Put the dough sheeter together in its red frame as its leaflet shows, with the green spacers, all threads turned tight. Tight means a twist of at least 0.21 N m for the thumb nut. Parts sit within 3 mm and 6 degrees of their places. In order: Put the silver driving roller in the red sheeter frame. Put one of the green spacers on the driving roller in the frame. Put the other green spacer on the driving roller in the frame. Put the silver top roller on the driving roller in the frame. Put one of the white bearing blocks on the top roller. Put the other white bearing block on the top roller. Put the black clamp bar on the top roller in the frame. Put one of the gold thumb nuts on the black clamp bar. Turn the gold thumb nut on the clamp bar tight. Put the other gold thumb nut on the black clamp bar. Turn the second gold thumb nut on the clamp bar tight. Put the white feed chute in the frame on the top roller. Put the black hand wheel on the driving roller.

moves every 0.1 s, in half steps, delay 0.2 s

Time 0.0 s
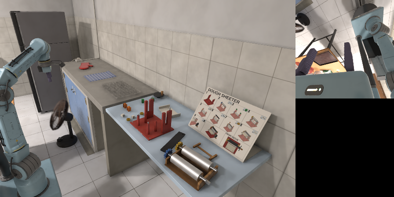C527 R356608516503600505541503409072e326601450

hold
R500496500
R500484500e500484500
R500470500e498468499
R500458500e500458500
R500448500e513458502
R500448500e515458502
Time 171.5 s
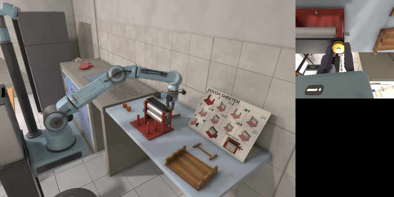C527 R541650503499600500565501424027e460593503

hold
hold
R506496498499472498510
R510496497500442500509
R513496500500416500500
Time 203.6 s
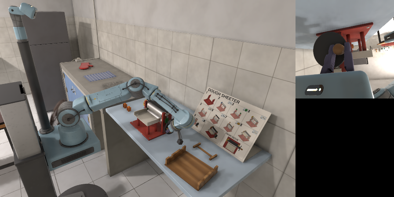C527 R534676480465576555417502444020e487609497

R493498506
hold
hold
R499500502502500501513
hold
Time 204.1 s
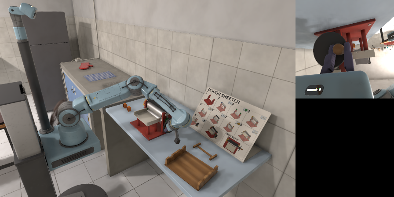C527 R532676483467576556415502447020e486608501

R499500502
hold
R503488491
R511470474
R520450461
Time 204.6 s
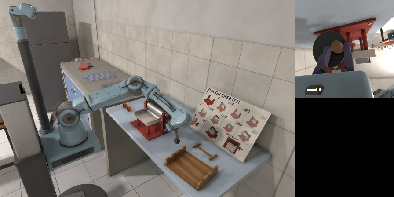C527 R531676483466575557415502447034e486608501

R524438455
R523426460
R521412466
R516414476
R511430482
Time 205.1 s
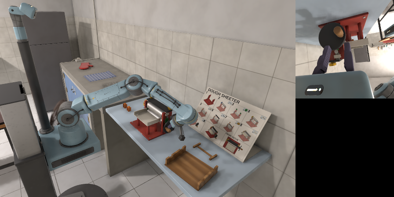C527 R536662474466575557415502447034e486602488

R507454488
R503480495500500500500
R502496499
hold
hold
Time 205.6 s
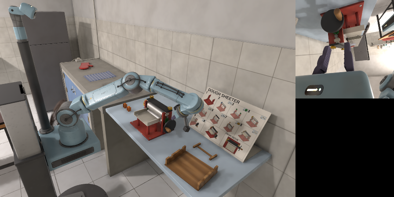C527 R539646469467575557415502447034e484595479

hold
hold
hold
hold
hold
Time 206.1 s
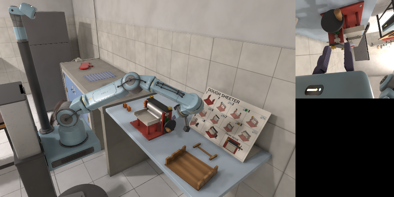C527 R539646469466575557415502447034e484596479

hold
hold
hold
hold
hold
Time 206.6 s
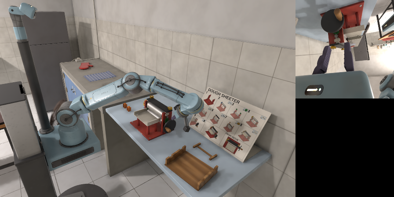C527 R539646469466575557415502447034e484596479

done
